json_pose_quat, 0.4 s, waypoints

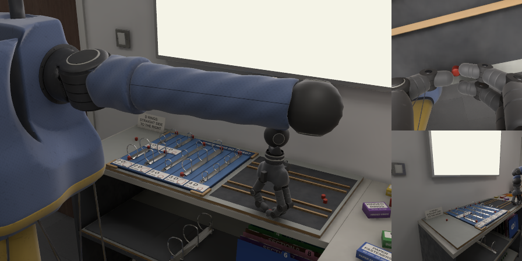R 475 -569 801, -7 2 -100, -28 -96 0, 6, tips 0 -16 159, 15 12 160, -15 12 160. Base. Camera -735 -1113 1599, 77 52 -36, 56 -83 -1
{"arm": {"position": [0.475, -0.569, 0.801], "rotation": [0.003, -0.990, 0.140, 0.036], "gripper": 0.006, "thumb": [0.000, -0.016, 0.159], "index": [0.015, 0.012, 0.160], "middle": [-0.015, 0.012, 0.160]}, "base": [0.000, 0.000, 0.000]}

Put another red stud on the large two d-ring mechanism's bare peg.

{"arm": {"position": [0.475, -0.568, 0.800], "rotation": [0.004, -0.990, 0.139, 0.035], "gripper": 0.000, "thumb": [0.000, -0.011, 0.156], "index": [0.015, 0.008, 0.158], "middle": [-0.015, 0.008, 0.158]}}
